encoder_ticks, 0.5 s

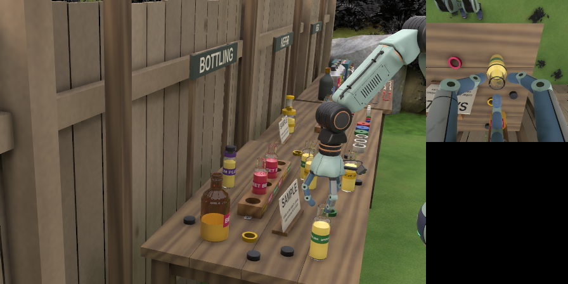R joints -38 26 104 -4 45 -19, 378 304 170, 0 1 -100, 50 86 1, 45, tips 0 -31 147, 26 15 147, -26 15 146. Torso joints 307. Base. Camera 266 1652 743, 30 -91 -30, -94 -33 4
1611,2347,3235,1999,2560,1837,45,0,-31,147,26,15,147,-26,15,146,307,0,0,2048

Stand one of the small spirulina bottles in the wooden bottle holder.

1612,2369,3244,1996,2528,1839,45,0,-31,147,26,15,147,-26,15,146,307,0,0,2048
